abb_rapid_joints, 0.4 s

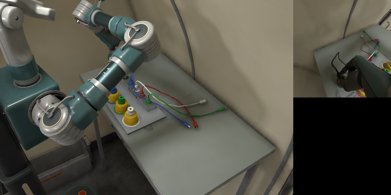R joints 115 3 -91 99 -98 95 -12, 488 176 195, 32 50 -81, 49 -81 -31, 1, tips 16 36 125, 15 59 126, 7 44 64, -9 41 58, -20 38 54. Torso joints 629. Base. Camera -93 -688 794, 50 55 -67, 74 -67 0
MoveAbsJ [114.9,2.6,-90.9,98.6,-98.4,95.2,-11.5], vmax, fine, tool0;
g_MoveTo 0.7;
Set_thumb [15.7,36.0,124.6];
Set_index [15.5,59.3,126.4];
Set_middle [6.6,44.1,64.4];
Set_ring [-9.4,40.8,58.0];
Set_little [-20.3,37.8,54.2];
Set_torso [629.3];
Set_base [0.0,0.0,0.0];

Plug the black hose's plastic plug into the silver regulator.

MoveAbsJ [118.4,-0.7,-96.0,105.5,-108.2,97.3,-2.6], vmax, fine, tool0;
g_MoveTo 0.0;
Set_thumb [16.7,51.7,119.4];
Set_index [18.0,43.0,120.8];
Set_middle [6.5,44.0,64.2];
Set_ring [-9.6,41.0,57.5];
Set_little [-20.1,37.7,54.7];
